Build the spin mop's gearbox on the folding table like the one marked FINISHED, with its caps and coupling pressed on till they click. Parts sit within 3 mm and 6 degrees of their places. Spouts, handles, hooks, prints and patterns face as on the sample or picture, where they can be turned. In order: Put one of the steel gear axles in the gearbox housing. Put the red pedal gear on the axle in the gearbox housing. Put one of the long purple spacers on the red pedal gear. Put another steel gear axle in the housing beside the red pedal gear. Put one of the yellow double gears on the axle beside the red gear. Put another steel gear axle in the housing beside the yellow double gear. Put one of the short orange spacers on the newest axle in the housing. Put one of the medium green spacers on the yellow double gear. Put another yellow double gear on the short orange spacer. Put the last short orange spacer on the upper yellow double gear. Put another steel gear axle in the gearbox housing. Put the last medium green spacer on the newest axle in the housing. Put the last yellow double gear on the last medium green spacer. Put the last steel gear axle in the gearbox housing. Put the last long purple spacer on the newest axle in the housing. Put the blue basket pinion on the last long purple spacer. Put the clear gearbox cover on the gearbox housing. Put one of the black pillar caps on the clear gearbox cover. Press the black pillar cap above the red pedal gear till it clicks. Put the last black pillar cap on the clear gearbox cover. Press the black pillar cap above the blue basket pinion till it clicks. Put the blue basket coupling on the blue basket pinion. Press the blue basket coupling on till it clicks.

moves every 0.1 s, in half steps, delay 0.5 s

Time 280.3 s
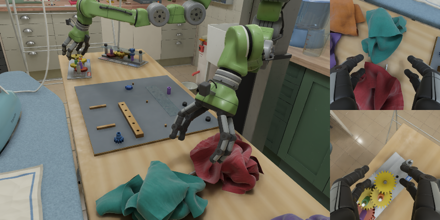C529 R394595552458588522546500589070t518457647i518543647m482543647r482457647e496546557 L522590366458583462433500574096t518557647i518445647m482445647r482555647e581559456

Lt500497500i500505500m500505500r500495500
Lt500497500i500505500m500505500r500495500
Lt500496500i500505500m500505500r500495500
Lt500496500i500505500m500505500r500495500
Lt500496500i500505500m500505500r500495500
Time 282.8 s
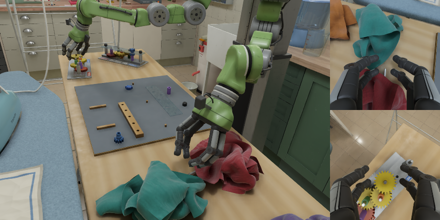C529 R394595552458588522546500589070t518457647i518543647m482543647r482457647e496546557 L521595366456581462435500576027t518523647i518480647m482480647r482520647e582565457

Lt500494500i500506500m500506500r500494500
Lt500494500i500506500m500506500r500494500
Lt500502500i500498500m500497500r500502500
L500504500500502500500t500505500i500495500m500495500r500505500
L500510500500504500500
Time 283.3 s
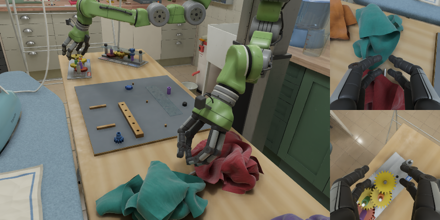C529 R394595552458588522546500589070t518457647i518543647m482543647r482457647e496546557 L521595366456581462435500576008t518512647i518488647m482489647r482512647e582565457

L502516500500504500500
L502520500
L502524502
L502526502
L502526502
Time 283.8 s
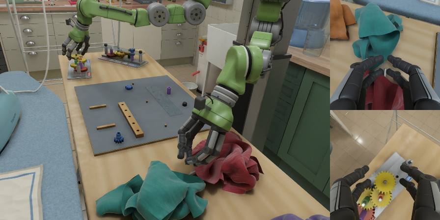C529 R394595552458588522546500589070t518457647i518543647m482543647r482457647e496546557 L521596366455581463436500577011t518514647i518487647m482487647r482513647e581567456

L502520500
L502514500
L502510502
L502506502
hold
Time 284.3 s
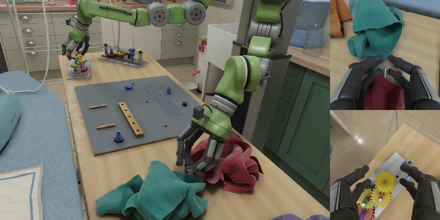C529 R394595552458588522546500589070t518457647i518543647m482543647r482457647e496546557 L521603366455581463436500577012t518514647i518486647m482486647r482514647e581574456

Le497526493
Lt500497500i500503500m500503500r500497500
Lt500494500i500506500m500506500r500494500
hold
Lt500494500i500506500m500506500r500494500
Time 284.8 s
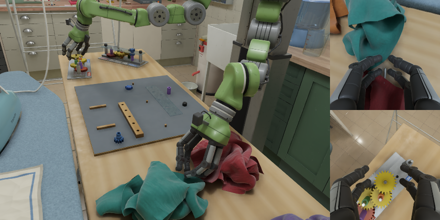C529 R394595552458588522546500589070t518457647i518543647m482543647r482457647e496546557 L521605366455581463436500577012t518514647i518486647m482486647r482514647e581577456

Lt500494500i500506500m500506500r500494500
Lt500494499i500506499m500502499r500499499
Lt500494499i500507499m500501499r500499499
Lt500495498i500508497m500508497r500492497
Lt500493496i500512494m500513495r500487495
Li500512494
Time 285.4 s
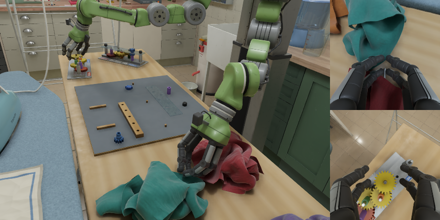C529 R394595552458588522546500589070t518457647i518543647m482543647r482457647e496546557 L521605366455581463436500577000t518507647i518492647m482492648r482509648e581577455

Lt500492496
hold
Le497526495
Le497526495
Lt500496498i500507497m500506498r500494498e497526495
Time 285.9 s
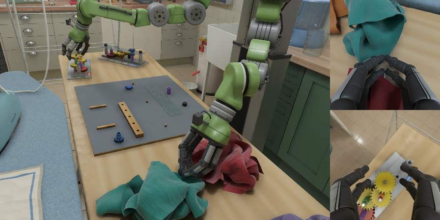C529 R394595552458588522546500589070t518457647i518543647m482543647r482457647e496546557 L521605365455581463436500577000t518505647i518494648m482495647r482506647e581577455

Lm500505498r500495498e497526495
Li500506497
hold
Lt500496498m500504498r500496498
hold
Li500506497m500503498r500497498e500510500
L500502502
L496502501500504500500t500497498m500503498r500497498
L489502502500506500500r500498498
L485502504500506502500i500505497m500502498
L481502505500508502500
L476500508500510500500i500505498r500498499
L474500512500510500500i500505498m500502499r500499499
